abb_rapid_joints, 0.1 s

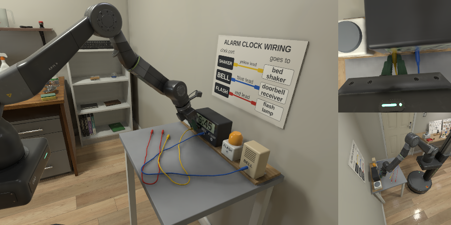R joints -17 65 63 -9 24 15, 786 146 51, 47 8 -88, 17 -99 0, 11. Torso joints 478. Base. Camera 427 -626 489, 27 88 -40, 96 -28 2
MoveAbsJ [-17.5,65.3,62.9,-9.3,23.7,15.4], vmax, fine, tool0;
g_MoveTo 10.9;
Set_torso [478.0];
Set_base [0.0,0.0,0.0];

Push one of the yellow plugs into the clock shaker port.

MoveAbsJ [-17.5,65.2,63.1,-9.3,23.9,15.4], vmax, fine, tool0;
g_MoveTo 24.0;
Set_base [-0.2,0.0,0.0];
